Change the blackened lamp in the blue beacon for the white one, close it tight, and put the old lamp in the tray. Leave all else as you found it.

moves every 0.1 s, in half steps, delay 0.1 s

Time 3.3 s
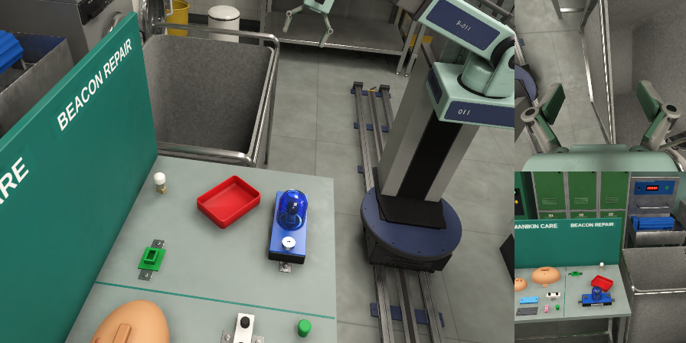C543 R540614510469593477405473519096e581570522

hold
R499500484497500501500
R494500460495502502500
R488500426489504504500
R483500399484508506500
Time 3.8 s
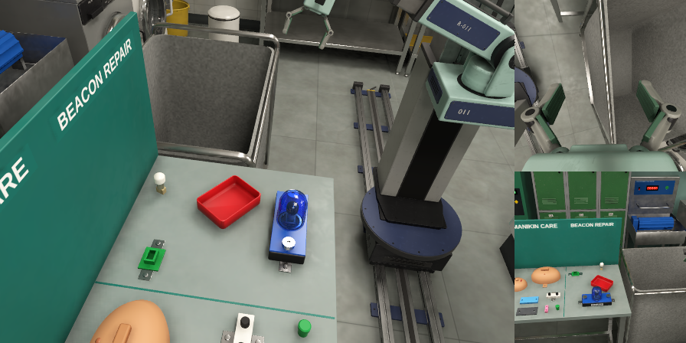C543 R539614504468592475406473521096e580571518

R482500379480508506500
R480500372479508508500
R479500369479508508500
R480500367479508508500
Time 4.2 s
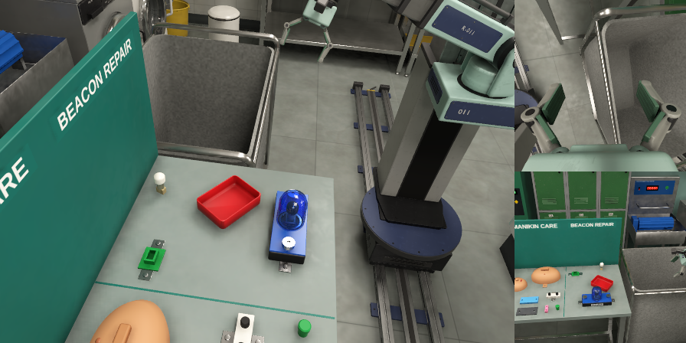C543 R536614482463587467408472529096e580573505

R480498367477508507500
R480498367478506505500
R479500369478506505500
R480500367478506505500
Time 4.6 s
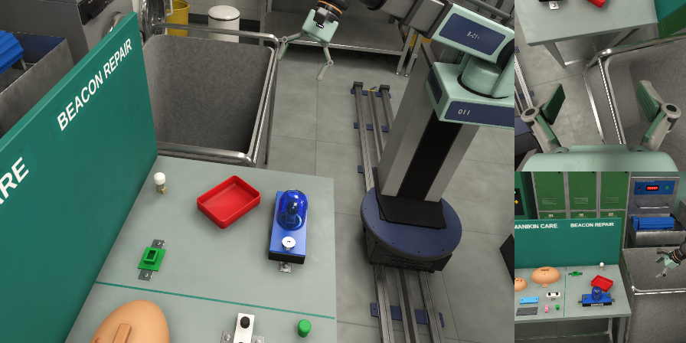C543 R532614459459581458411473536096e578576489

R480500367477506507500
R480498367477506507500
R479500369475506506500
R479498369476506504500
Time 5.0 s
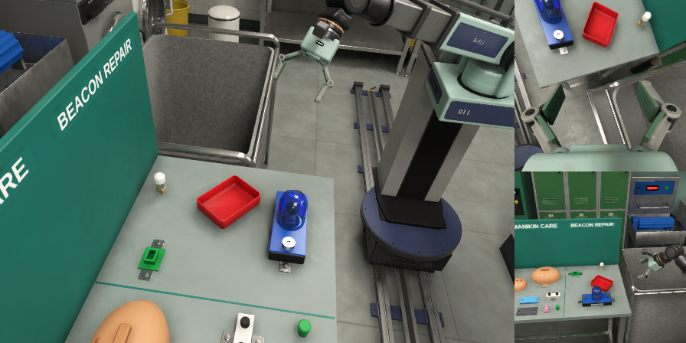C543 R529613435454573449413475543096e577579474

R481500370476506504500
R479498369478506505500
R480498372478506505500
R482498379479504503500
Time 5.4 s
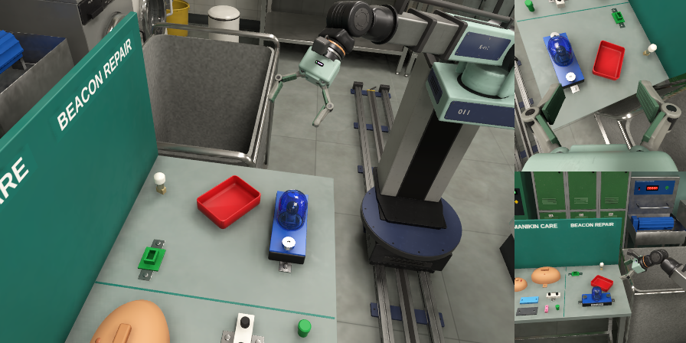C543 R525613413450564441416480550096e575583457

R485500396481504502500
R488500417485502504500
R492500446490502502500
R496500471
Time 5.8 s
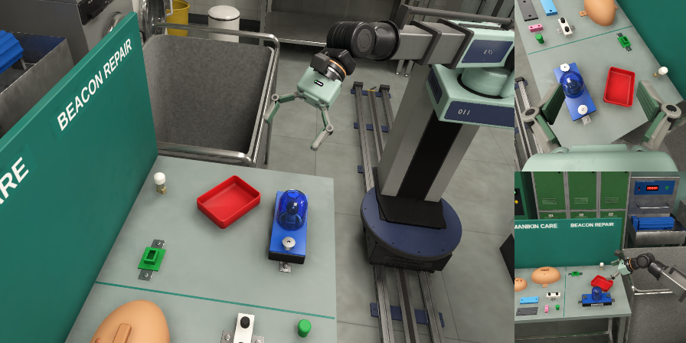C543 R523613397448557437417483553096e573586446

hold
hold
R499500497501500498478
R491506482508500493500
R479512464517502483460
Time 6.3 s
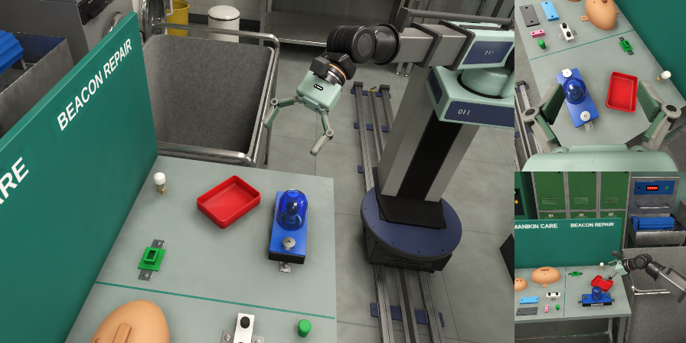C543 R522613395448557437417484553096e572586444

R476524447525504474460
R480536440533506467460
R489546439537506464478
R497554439537506464500
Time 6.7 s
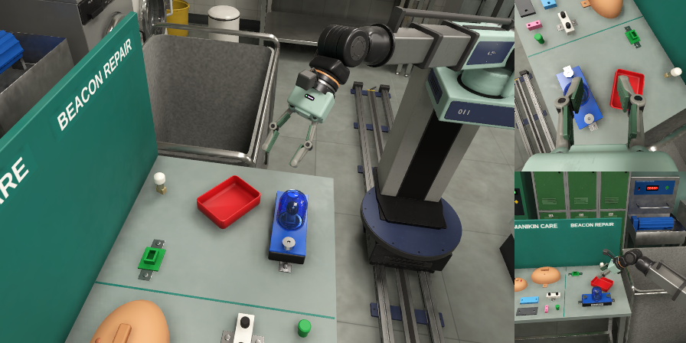C543 R519618386457574448416489553030e562581428

R505560443536506466500
R510562445536506466500
R513564449538506467500
R517564450538506465500
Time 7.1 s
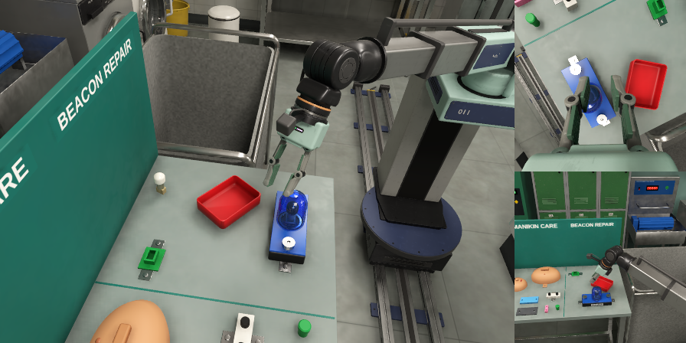C543 R519628376473590467416495554030e553582408

R520566452538506467500
R523564456538506467500
R522558462533506471500
R518550471529504476500
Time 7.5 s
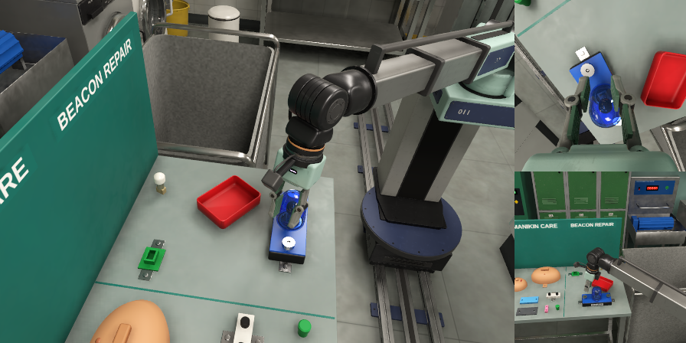C543 R523640368491599490418499557030e546588388

R513530482518504486500
hold
hold
hold
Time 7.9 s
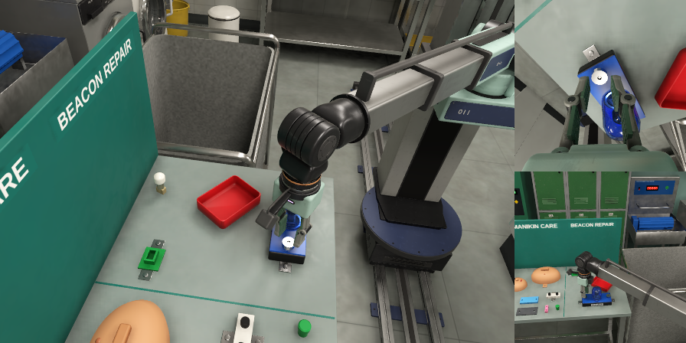C543 R525645365500600500419500558030e544591382

hold
R500514500
R500526500
R499532497
R499528497500500500483
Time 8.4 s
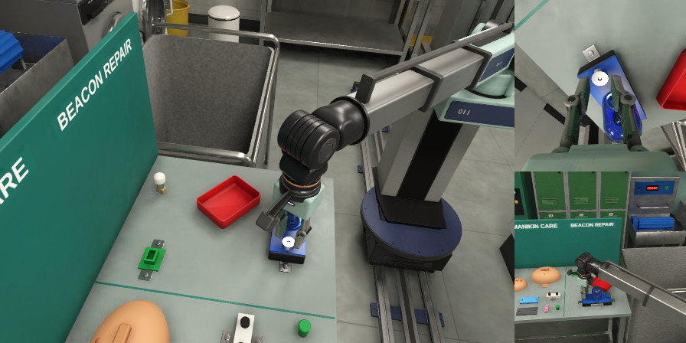C543 R525648365500600500419500558030e544594382

hold
hold
R500502500
R500502500500492500500
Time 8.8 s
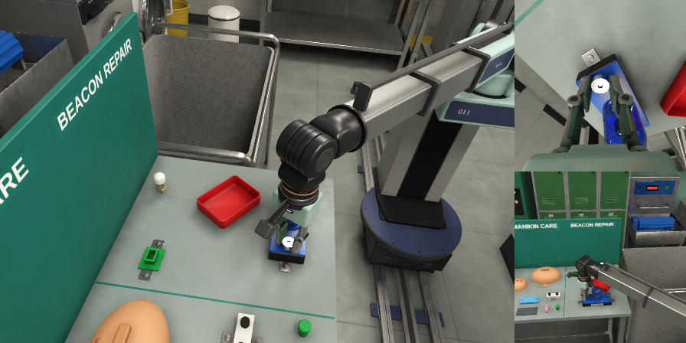C543 R525650365500600500419500558024e543596382

R500502500500452500500
R500502500500406500500
R500502500500372500500
R500502500501360498500
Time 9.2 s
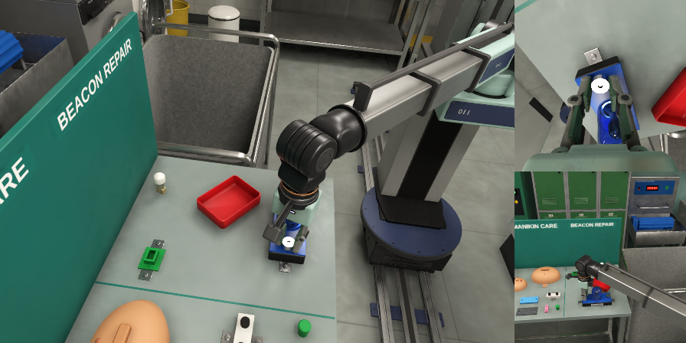C543 R525650365500600500404500528024e543596382

R500502500501356498500
R500502500500356500500
R500502500500356500500
R500502500501356498500
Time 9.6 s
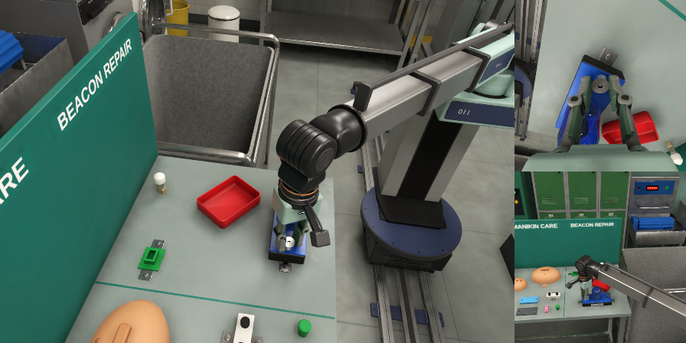C543 R525650365500600500416500445024e543596382

R500502500501356498500
R500502500501356498500
R500502500500356500500
R500502500500356500500
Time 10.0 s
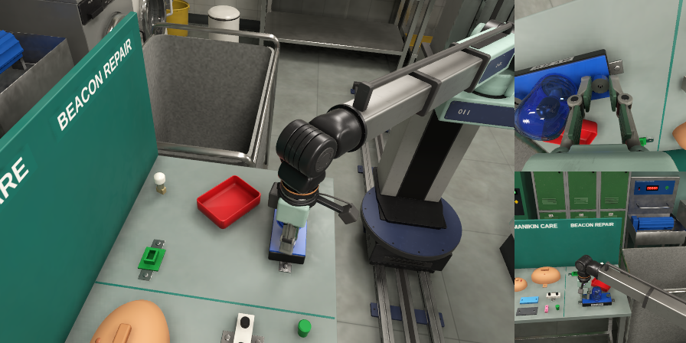C543 R525650365500600500488500401024e543596382

R500502500500356500500
R500502500500356500500
R500502500500356500500
R500502500500356500500
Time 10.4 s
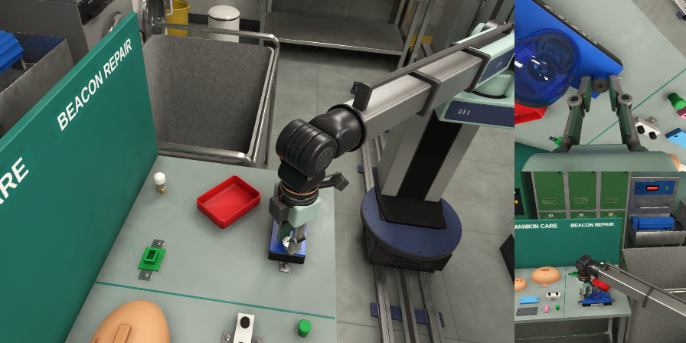C543 R525650365500600500568500426024e543596382

R500502500500356500500
R500502500500356500500
R500502500500356500500
R500502500500356500500
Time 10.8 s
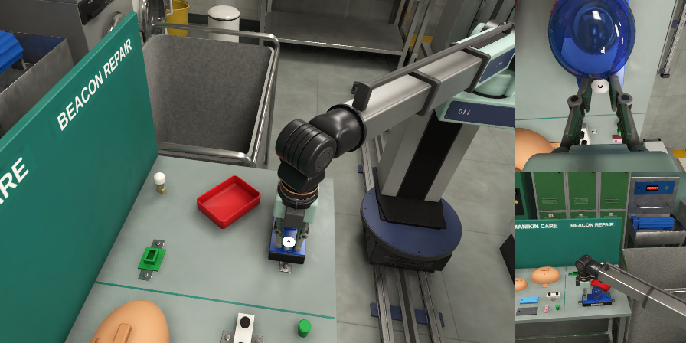C543 R525650365500600500600500504024e543596382

R500502500500356500500
R500502500500356500500
R500502500500356500500
R500502500500356500500
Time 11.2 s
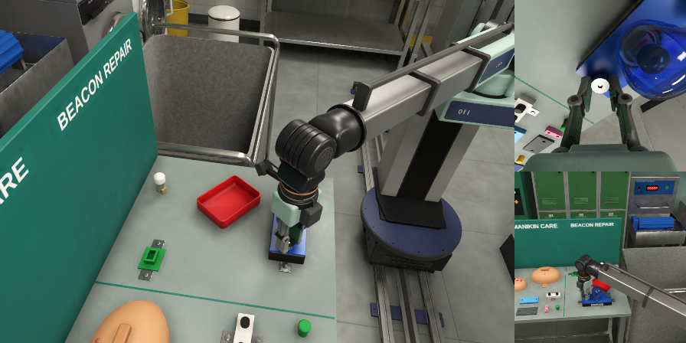C543 R525650365500600500561500579024e543596382

R500502500500356500500
R500502500500364500500
R500502500500406500500
R500502500500462500510
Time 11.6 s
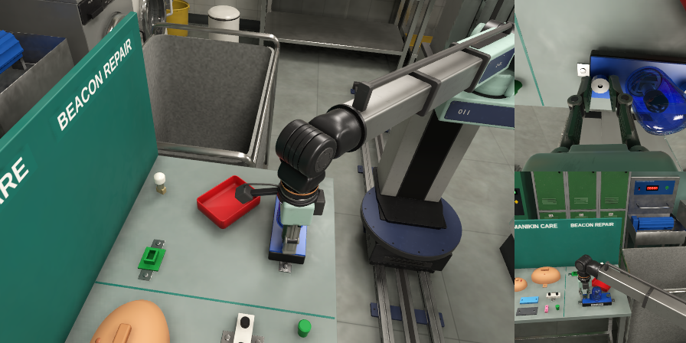C543 R525650365500600500483500598024e543596382

R500502500500538500506
R500502500500596500500
R500500500500632500500
R500500500500644500500
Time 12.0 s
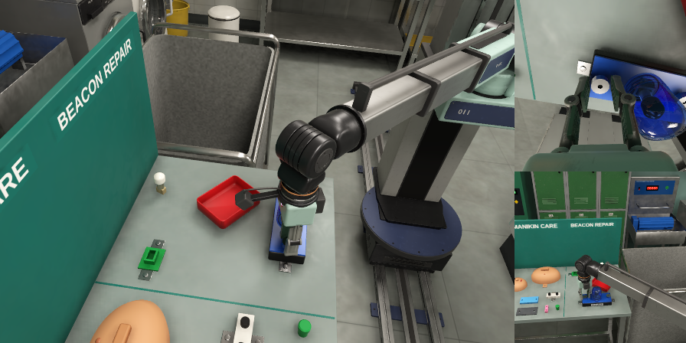C543 R525650365500600500506500600030e543596382

R500500500500648500500
R500500500500650500500
R500500500500648500500
R500500500500648500500
